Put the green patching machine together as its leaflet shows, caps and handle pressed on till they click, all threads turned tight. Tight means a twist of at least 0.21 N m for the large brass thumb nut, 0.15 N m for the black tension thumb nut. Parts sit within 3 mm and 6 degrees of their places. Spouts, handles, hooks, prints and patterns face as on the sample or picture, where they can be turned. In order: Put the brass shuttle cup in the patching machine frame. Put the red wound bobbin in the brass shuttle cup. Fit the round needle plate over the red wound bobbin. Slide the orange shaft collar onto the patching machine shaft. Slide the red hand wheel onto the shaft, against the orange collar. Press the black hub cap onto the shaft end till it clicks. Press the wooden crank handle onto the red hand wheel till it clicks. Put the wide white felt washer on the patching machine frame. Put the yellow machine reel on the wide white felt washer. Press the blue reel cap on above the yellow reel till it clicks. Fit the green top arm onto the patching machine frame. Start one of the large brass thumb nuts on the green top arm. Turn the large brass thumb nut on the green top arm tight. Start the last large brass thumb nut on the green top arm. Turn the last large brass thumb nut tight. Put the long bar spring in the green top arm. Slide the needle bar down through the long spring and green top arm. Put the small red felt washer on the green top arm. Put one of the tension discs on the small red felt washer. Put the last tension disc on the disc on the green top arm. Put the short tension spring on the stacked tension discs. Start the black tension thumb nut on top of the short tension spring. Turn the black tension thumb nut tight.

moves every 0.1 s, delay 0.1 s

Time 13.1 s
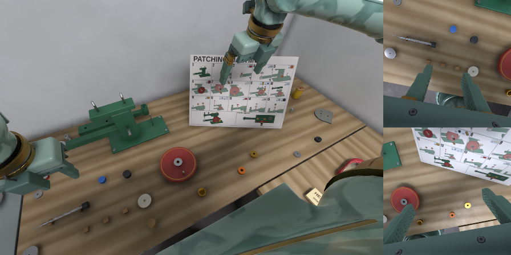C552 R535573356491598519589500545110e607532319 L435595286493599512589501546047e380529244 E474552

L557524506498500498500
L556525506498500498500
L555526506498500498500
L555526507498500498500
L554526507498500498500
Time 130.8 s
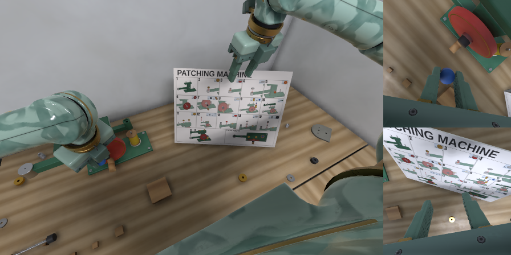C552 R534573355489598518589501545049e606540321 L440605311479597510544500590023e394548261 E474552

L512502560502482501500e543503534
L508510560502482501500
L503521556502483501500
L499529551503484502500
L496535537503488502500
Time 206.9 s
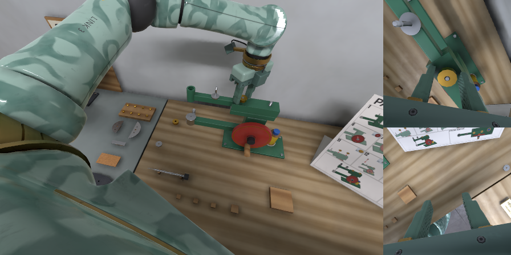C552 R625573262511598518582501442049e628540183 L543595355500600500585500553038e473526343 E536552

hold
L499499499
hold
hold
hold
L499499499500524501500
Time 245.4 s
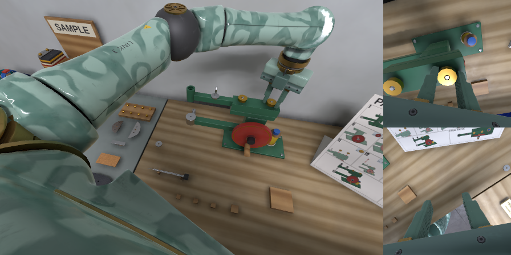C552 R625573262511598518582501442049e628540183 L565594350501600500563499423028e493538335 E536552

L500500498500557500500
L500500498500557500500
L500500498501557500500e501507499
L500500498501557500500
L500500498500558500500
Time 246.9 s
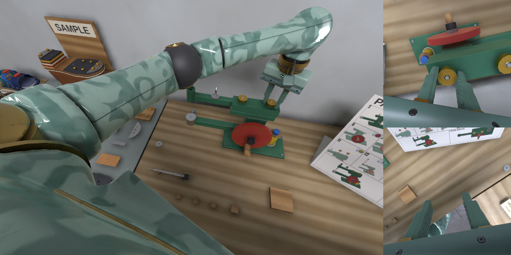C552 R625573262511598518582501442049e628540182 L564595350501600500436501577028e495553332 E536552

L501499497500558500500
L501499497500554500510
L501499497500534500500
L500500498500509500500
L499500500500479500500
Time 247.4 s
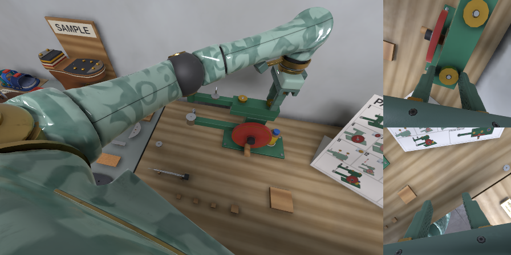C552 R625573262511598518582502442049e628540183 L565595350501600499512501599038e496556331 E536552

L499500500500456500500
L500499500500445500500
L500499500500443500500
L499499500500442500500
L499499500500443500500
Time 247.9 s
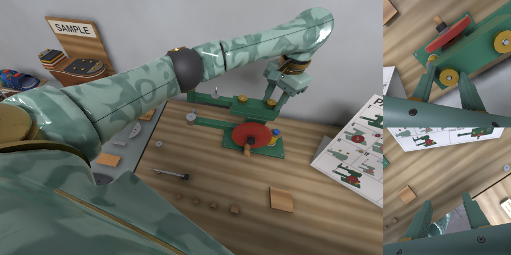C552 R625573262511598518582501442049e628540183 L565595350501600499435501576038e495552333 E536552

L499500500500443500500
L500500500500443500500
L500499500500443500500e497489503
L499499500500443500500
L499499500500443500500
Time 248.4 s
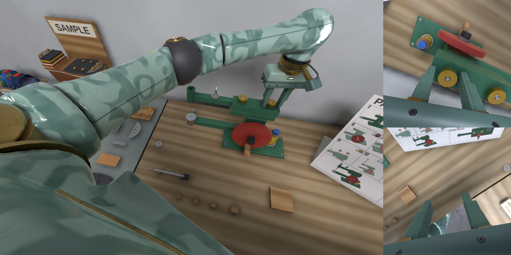C552 R625573262511598518582501442049e628540183 L565595350501600500402501482038e494547334 E536552

L499500500500443500500
L499500500500443500500
L500499499500443499500
L500499499500443499500
L499499500499443500500
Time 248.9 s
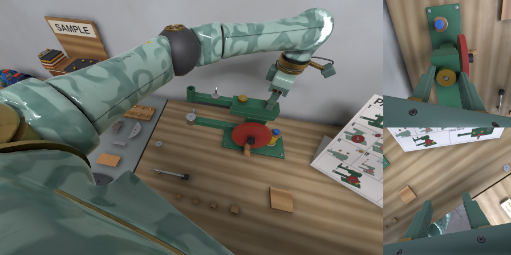C552 R625573262511598518582501442049e628540183 L565595350501600500467501406038e493543335 E536552

L499499500499443500500e500487500
L500499500500443500500
L499499500500444500500
L499500500500443500500
L499500500500443500500
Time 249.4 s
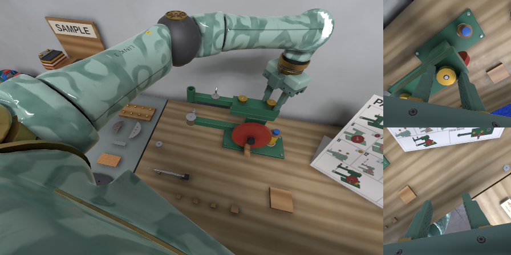C552 R625574262511598518582501442049e628541183 L565595350501600500564499423038e494537335 E536552

L500499499500443499500
L500499499500443499500
L499499500499443500500e502487498
L499499501499443500500
L500499500500447500500
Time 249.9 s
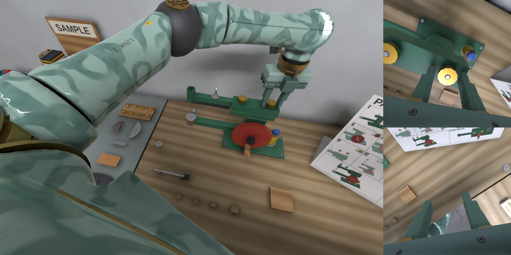C552 R625573262511598518582501442049e628540183 L565595350501600499598499518038e494531334 E536552

L500499499500466500500
hold
L499500500
L499500500500500500462
hold
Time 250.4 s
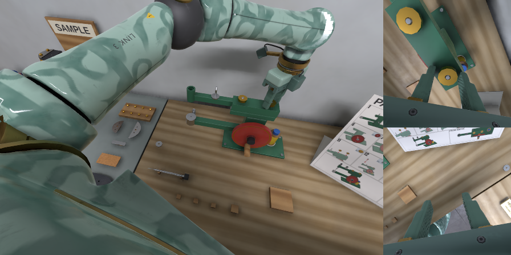C552 R625573262511598518582501442049e628540183 L565595350501600499583500555038e495530334 E536552

hold
L499499499
hold
hold
L499499499500524500500
L499499499500547500500
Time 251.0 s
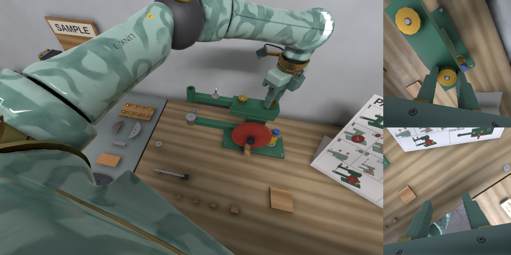C552 R625573262511598518582501442049e628540183 L565595350501600499589500545029e495530334 E536552

L499499499500557500500
L499499498500558500500
L499499498500558500500
L499499498500558500500
L499499498500557500500e499508501
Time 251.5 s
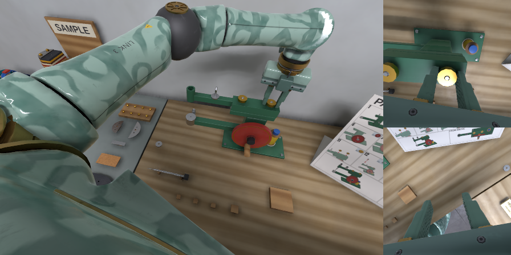C552 R625573262511598518582501442049e628540182 L565595350501600500584499446029e494537335 E536552

L499499498500557500500
L499499498500558500500
L499499498500558500500
L499499498500558500500
L499499498500558500500
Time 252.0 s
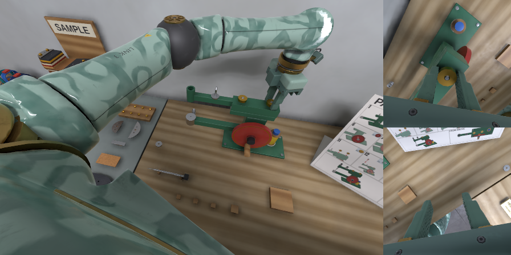C552 R625573262511598518582501442049e628540183 L565595350501600500496500400029e493542335 E536552

L500499498500558500500
L500499498500558500500
L500499498500558500500
L500499498500558500500
L500499498500557500500
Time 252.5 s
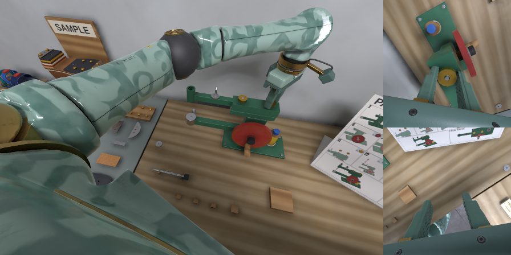C552 R625573262511598518582501442049e628540183 L565595350501600499411501454029e494547334 E536552

L500499498500558500500
L500499498500558500500e501506498
L500499498500557500500
L500499498500558500500
L500499497500558500500
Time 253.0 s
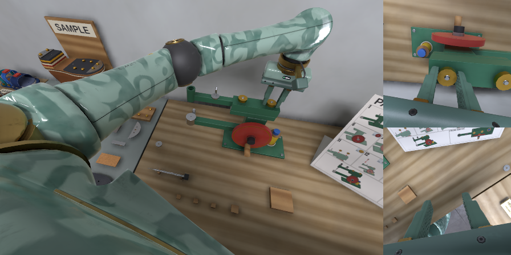C552 R625573262511598518582501442049e628540183 L565595350501600499415501553029e495551333 E536552

L501499497500558500500
L501499497500558500500
L501499497500558499500
L501499497500554499500
L501499497500535500500
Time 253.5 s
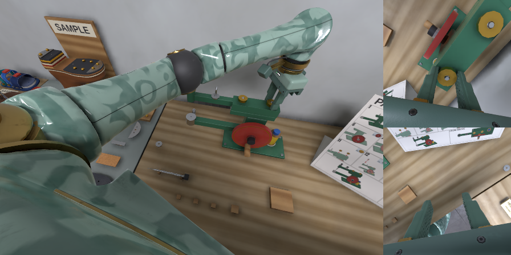C552 R625573262511598518582501442049e628540182 L564595350501600499500501600029e496555331 E536552

L501499497500515500500
L500499499500499500500
hold
hold
hold
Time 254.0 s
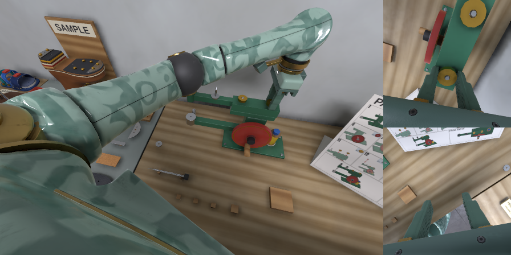C552 R625573262511598518582501442049e628540183 L564595350500600500510500600028e496555331 E536552

hold
L500499499500504500500
L500499499500508500500
L499499499500507500500
hold
hold
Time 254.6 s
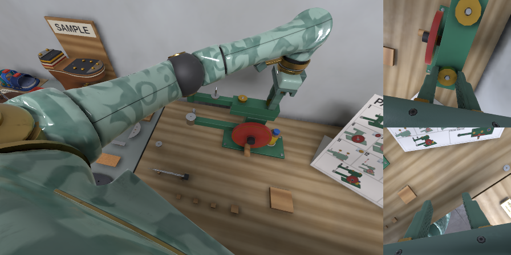C552 R625573262511598518582501442049e628540183 L564595350501600500517500598028e496556331 E536552

L499499499500507500500
L499499499500515500500
L500499499500518500500
L500499499500517500500
L500499499500511500500
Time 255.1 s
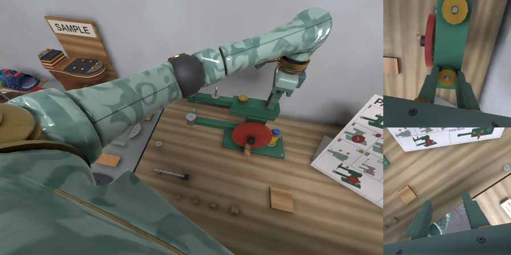C552 R625573262511598518582501442049e628540183 L564595350500600500539500592027e497557330 E536552

hold
hold
L500499499500502500511
hold
hold
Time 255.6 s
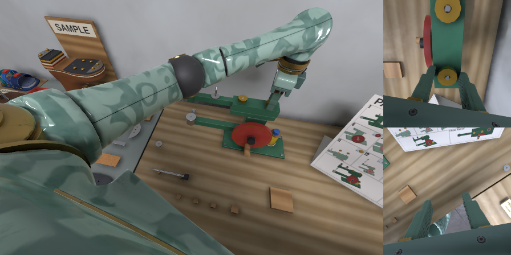C552 R625573262511598518582501442049e628540183 L565595350500600500543500590038e497557330 E536552

hold
L499498500
L499490500
L499479500500499500500
L497467502500494500500
L493459505500487499500
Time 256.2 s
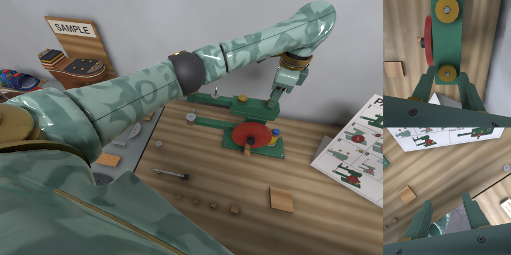C552 R625573262511598518582501442049e628540183 L564589350500600500542500591038e497552332 E536552

L485461511499476499500
L475469517499465499500
L468485521499459499500
L466501523498458499500
L466513523498457499500
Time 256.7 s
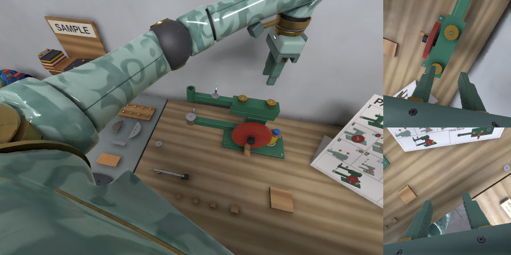C552 R625573262511598518582502442049e628540183 L553575358503600500488501599038e484542340 E536552

L467520522498457499500
L469524521498457499500
L470526520498457500500
L472528519498457500500
L473529519498458499500
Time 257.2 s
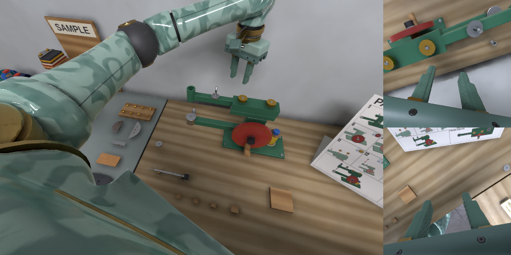C552 R625573262511598518582502442049e628540183 L536586369505600499420505560038e466547345 E536552

L473531518497458499500
L474531517497457500500
L475532517497457500500
L475533517497457500500
L476534516497457499500
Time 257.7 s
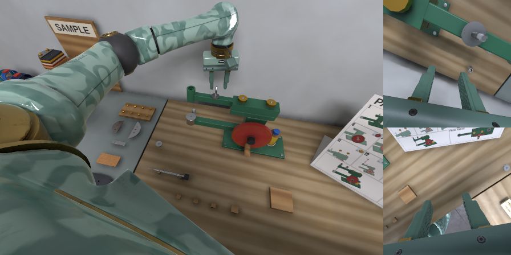C552 R625573262511598518582502442049e628540183 L523603379507600498401507486038e455554345 E536552

L477534516497457499500
L478535515497457500500
L478535515496458500500
L479537514496459500500
L481538513496461500500
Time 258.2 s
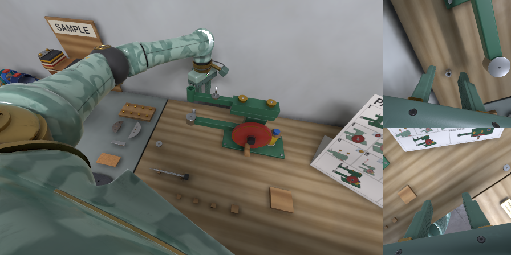C552 R625573262511598518582502442049e628540183 L511622387510599497441503419038e449561343 E536552

L484536511497471500500
L487532509499481500500
L492525505500490500500
L497518502
L499510501
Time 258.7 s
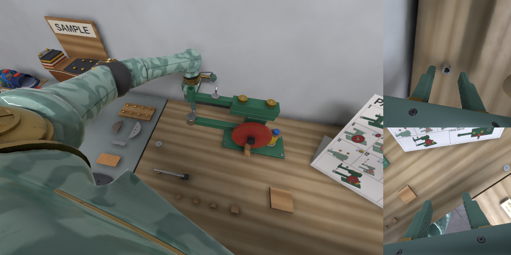C552 R625573262511598518582501442049e628540183 L504639392511599497477499403038e452567341 E536552

L500503500500500500500
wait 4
L500499500
hold
hold
L499505499
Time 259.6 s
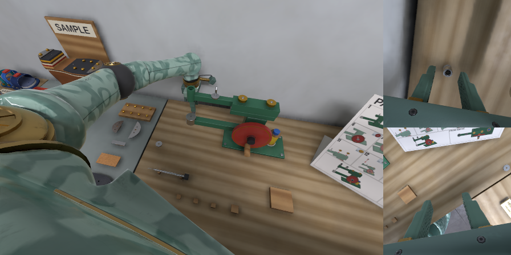C552 R625573262511598518582501442049e628540183 L504641392511599497478499403038e452567341 E536552

L498510498501499500500
L498513498
L498513499
L500511500
L500508500
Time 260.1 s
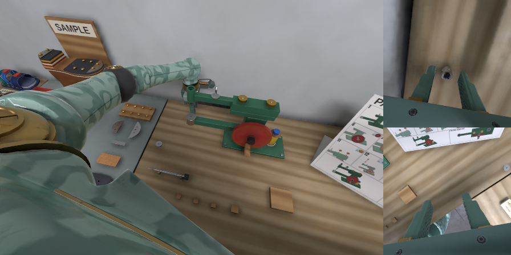C552 R625573262511598518582501442049e628540183 L503647391511599498478500402038e454570340 E536552

hold
hold
hold
L499500500500499500462
hold
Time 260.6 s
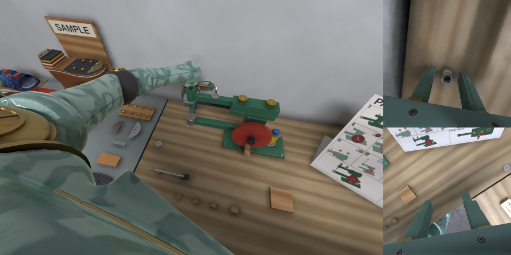C552 R625573262511598518582501442049e628540183 L503648392511599498479500402036e454571339 E536552

L500499500500500500500
L500499500
hold
hold
L500488499e493491504
L500474499
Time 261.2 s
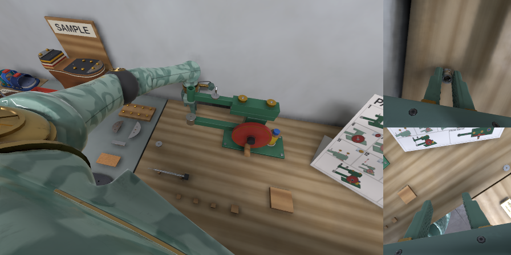C552 R625573262511598518582501442049e628540183 L503648392511599498479500402017e453569340 E536552

L500459499
L502449499
L504441499
L506437498
L508436498
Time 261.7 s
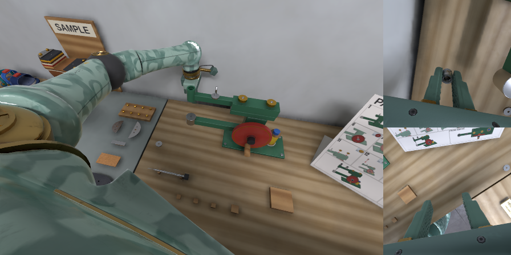C552 R625573262511598518582501442049e628540183 L505623391511599498479501402017e446558344 E536552

L509436498
L510436498
L509438497e506468504
L509444497
L507454498
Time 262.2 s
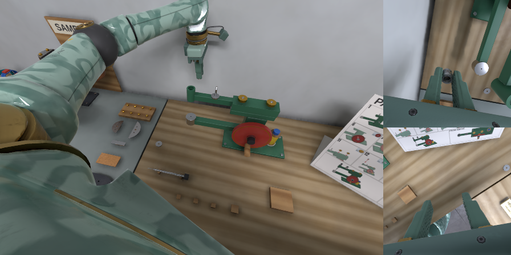C552 R625573262511598518582501442049e628540183 L509590390511599498479501402017e448542346 E536552

L506466499
L504476499500499500500
L502487499
hold
hold
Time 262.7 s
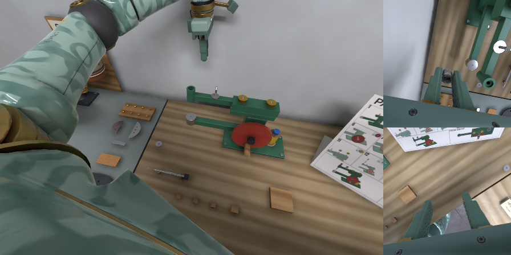C552 R625573262511598518582501442049e628540183 L512577389511599498479500402017e450537346 E536552

hold
hold
hold
B501494506
B503485517
B505474529
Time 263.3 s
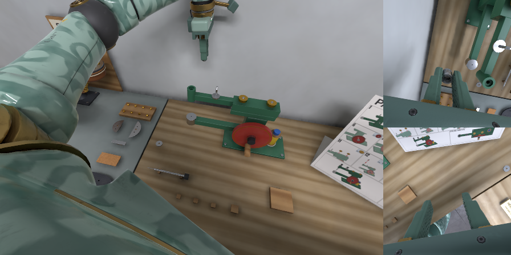C552 R625573262511598518582501442049e629540182 L512577389512599498479500402017e451537346 E536552

B507464539
B509455549
B511448557
B513442563
B514439566
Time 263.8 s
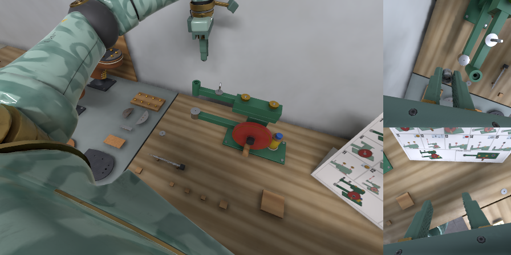C552 R625573262511598518582501442049e629540183 L512577389512599498479500402017e450537346 E536552

B514438568
B514440567
B513442563
B511447558
B510454551
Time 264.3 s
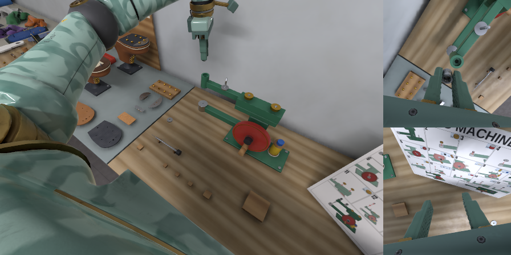C552 R625573262511598518582502442049e628540183 L511577389511599498479500402017e450537346 E536552

B508462542
B505472531
B503482519
hold
hold
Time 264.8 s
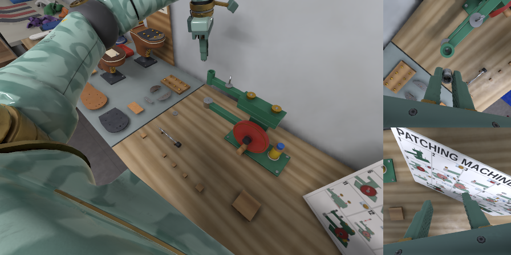C552 R625573262511598518582502442049e628540183 L511577390511599498479500402017e450537347 E536552

hold
hold
hold
hold
hold
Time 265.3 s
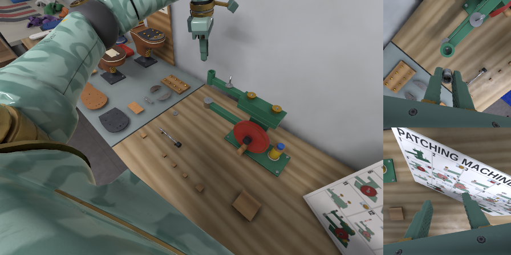C552 R625573262511598518582502442049e628540183 L512577389511599498479500402017e450537346 E536552

hold
E490500
E464500
E431500
E402500
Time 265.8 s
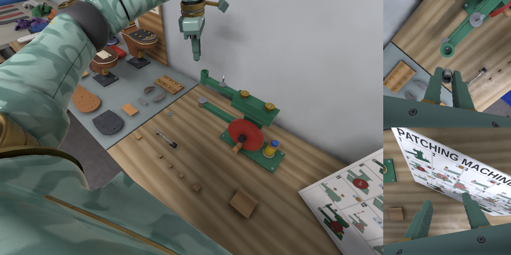C552 R621573276509598519588501452049e633540198 L493577389512599499491500400017e437537339 E529552

E388500
E394500
E419500
hold
hold
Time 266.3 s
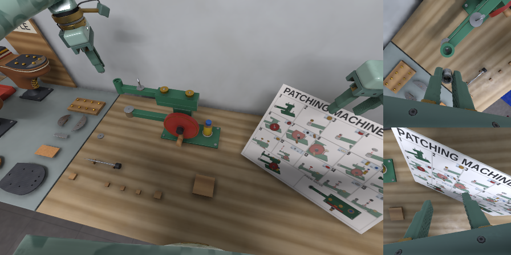C552 R587573327499598521600501499049e635540263 L421577367511599505539500408017e395537296 E501552

hold
hold
hold
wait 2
L505503502500492500500
L510507506500483500500
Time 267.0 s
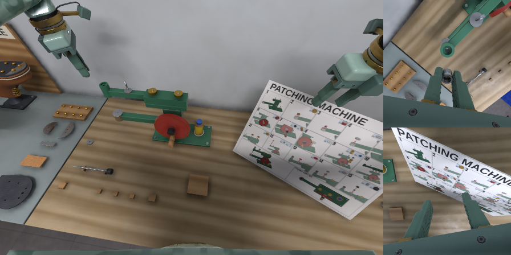C552 R584573329498598521600501502049e634540267 L418577365510599505545500411017e394537294 E500552

L514511508499474500500
L515513509499469500500
L511512507500474500500
L507510504500483500500
L502506501
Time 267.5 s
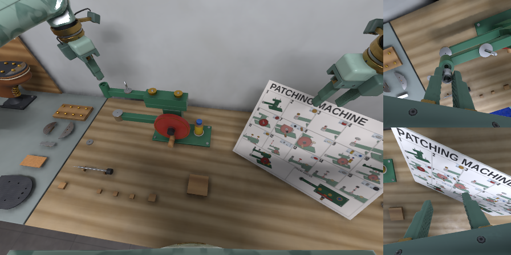C552 R584573329498598521600501502049e634540267 L424584369507599508579499438017e398538297 E500552

L500502499500498500500
L500499499
hold
L500499500
L499502500501500500500
L499504499
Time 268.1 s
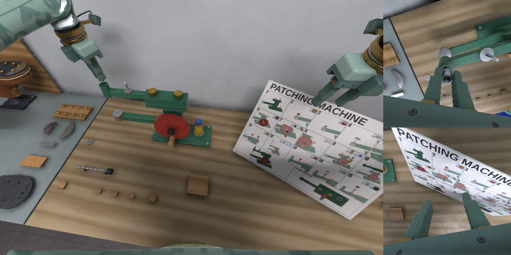C552 R584573329498598521600501502049e634540267 L424584369507599508580499440017e398538297 E500552

L499505499501500499500
L499505499
L500505499
L500504499
L500504500
